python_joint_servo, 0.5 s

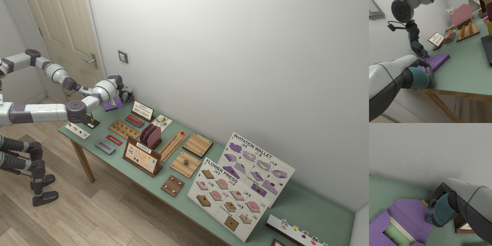R joints 111 19 -92 65 69 -65 41, 916 -11 28, -24 -5 -97, 95 16 -25, 27, tips 22 34 153, 30 82 155, 6 82 155. L joints 87 55 -82 121 17 -47 63, 697 99 3, 28 -14 -95, -86 40 -31, 0, tips 44 -96 117, 40 -136 150, 8 -50 80. Torso joints 406. Base. Camera 576 -1624 1466, 34 59 -73, 89 -46 4
right.servo_j([1.938, 0.329, -1.609, 1.133, 1.212, -1.132, 0.720])
right.gripper.move(0.027)
right.move_thumb(0.022, 0.034, 0.153)
right.move_index(0.030, 0.082, 0.155)
right.move_middle(0.006, 0.082, 0.155)
left.servo_j([1.520, 0.956, -1.437, 2.104, 0.299, -0.812, 1.103])
left.gripper.move(0.000)
left.move_thumb(0.044, -0.096, 0.117)
left.move_index(0.040, -0.136, 0.150)
left.move_middle(0.008, -0.050, 0.080)
torso.move(0.406)
base.move(0.000, 0.000, 0.000)

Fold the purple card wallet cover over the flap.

right.servo_j([1.934, 0.326, -1.606, 1.126, 1.209, -1.130, 0.716])
right.move_thumb(0.021, 0.034, 0.153)
left.servo_j([1.524, 0.955, -1.439, 2.102, 0.306, -0.815, 1.098])
left.move_thumb(0.045, -0.096, 0.117)
left.move_index(0.039, -0.133, 0.151)
left.move_middle(0.008, -0.049, 0.081)
